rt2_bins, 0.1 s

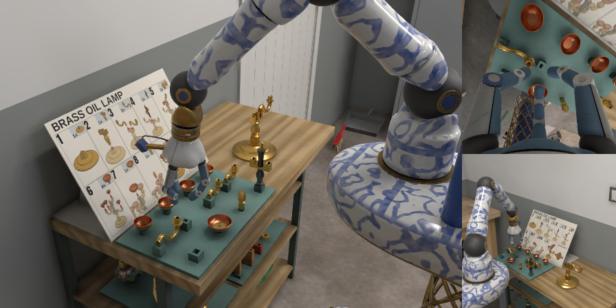R 468 309 114, 9 5 -99, 12 -99 -4, 31, tips 0 -23 147, 21 12 147, -20 12 147. Base. Camera -131 945 712, 51 -70 -49, -80 -59 1

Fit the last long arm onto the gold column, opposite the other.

0 127 133 122 125 133 128 200 128 128 128 128 128 128 128 128 128 128 128 128
